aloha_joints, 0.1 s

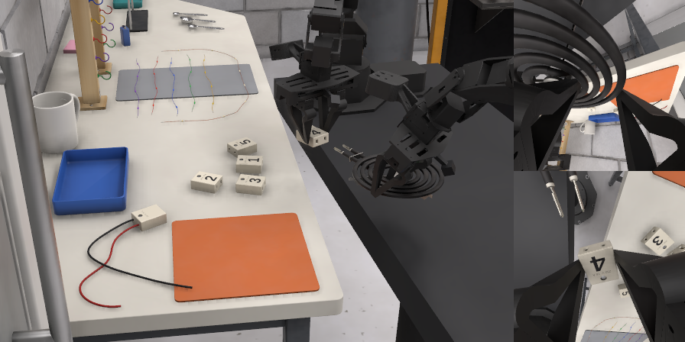R joints 66 13 97 -4 71 134, 237 -107 85, 5 -5 -100, 92 40 3, 35. L joints 81 -1 119 -32 43 52, 192 91 92, 41 -31 -86, 74 66 12, 42. Camera 586 959 639, -20 -85 -49, -97 23 0
[1.421, -0.011, 2.085, -0.566, 0.745, 0.906, 0.63, 1.152, 0.224, 1.691, -0.072, 1.246, 2.336, 0.52]

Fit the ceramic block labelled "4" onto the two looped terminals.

[1.421, -0.011, 2.085, -0.566, 0.745, 0.906, 0.48, 1.208, 0.246, 1.657, -0.067, 1.268, 2.441, 0.37]
